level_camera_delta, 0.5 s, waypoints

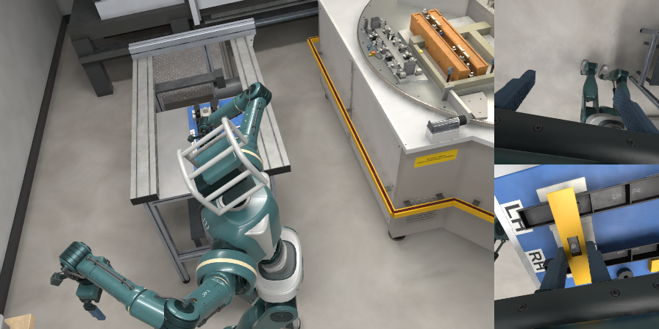R -355 1494 1441, 0 100 1, -16 -1 99, 27. L -547 1113 581, 0 100 0, 7 0 100, 110. Base. Camera 1560, -10 73 68, 99 14 0

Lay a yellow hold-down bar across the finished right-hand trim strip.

R500507501500500500491 L500500500 B500500500
